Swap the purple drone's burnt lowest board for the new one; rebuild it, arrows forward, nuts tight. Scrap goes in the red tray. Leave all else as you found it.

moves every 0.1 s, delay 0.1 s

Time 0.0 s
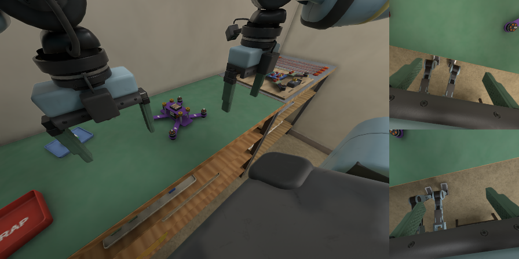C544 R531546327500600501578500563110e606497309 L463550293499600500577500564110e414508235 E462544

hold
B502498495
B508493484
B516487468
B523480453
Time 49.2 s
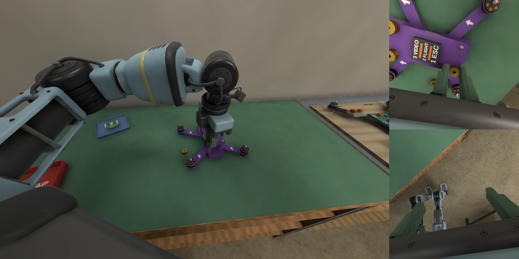C544 R600546257500600501595500468110e625497184 L513579319500600500534500406017e436533317 E519544

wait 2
L500501500
L500503500500499500500
L500503500500493500500
L500503500500486500500
L500503500500489500500
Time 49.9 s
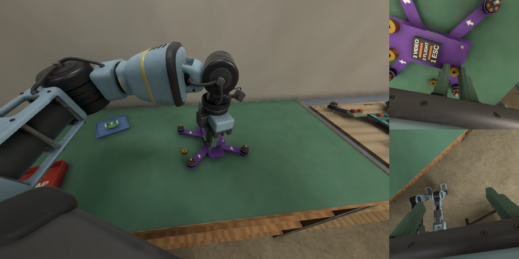C544 R600546257500600501595500468110e625497184 L513579319500600500541500409017e436533317 E519544

hold
hold
L500503500499476501500e500495500
L500503500499453501500
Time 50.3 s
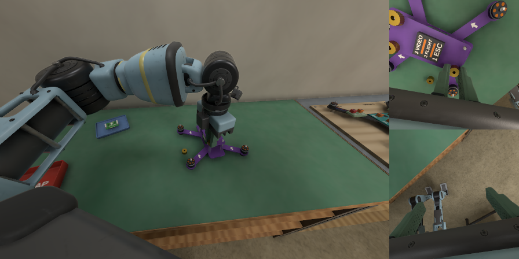C544 R600546257500600501595500468110e625497184 L513579319500600501550500413016e436531317 E519544

L500503500499443500500
L500503500500445500500
L500503500500458500500
L500503500500473500500
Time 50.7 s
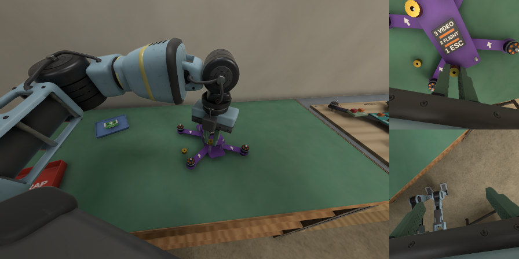C544 R600545257500600501595500468110e625496184 L513578319500600500596500473016e436529316 E519544

L500502500500480500500
L500502500499481500500
L500502500499481500500
L500502500500478500500e501497500
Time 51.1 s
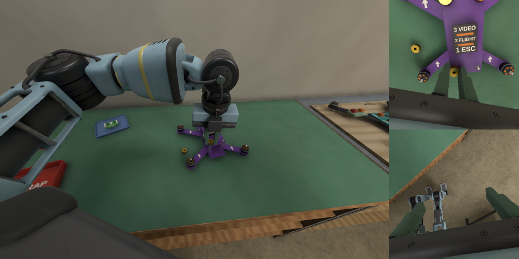C544 R600545257500600501595500468110e625496184 L513578319500600500600500504016e436529316 E519544

L500502500500465501500
L500502500499452501500e501493498
L500502500499446501500
L500502500500444501500
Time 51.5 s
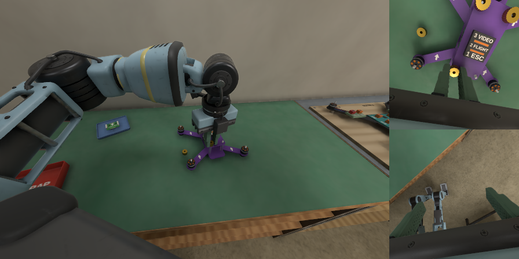C544 R600545257500600501595500468110e625497184 L513578319500600500582500557016e436526316 E519544

L500502500500443501500
L501502500500443501500
L501502500500444501500e501490498
L501501500499444501500
